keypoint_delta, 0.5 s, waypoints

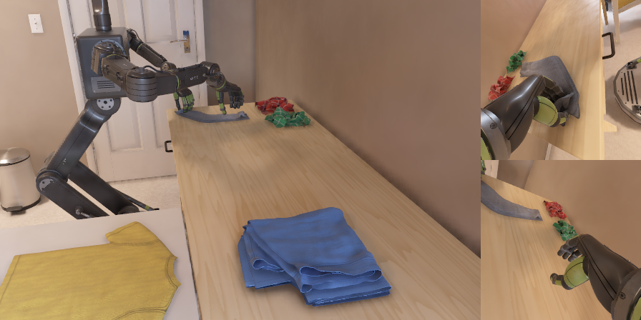R -55 486 1582, 9 98 15, 54 -18 83, 43, tips 15 18 124, 21 76 125, 4 76 125, -12 76 122, -28 78 109. L -306 626 2029, 3 100 -3, -71 4 70, 29, tips 15 -25 124, 21 -69 125, 4 -68 125, -12 -68 122, -28 -69 109. Base. Camera 1423, -1 41 91, 100 2 0

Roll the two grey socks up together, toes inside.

R500500501t500500500i500501500m500501500r500500500l500500500 L504503495511499489488501511t500491500i500508500m500508501r500510500l500510500 B500500500
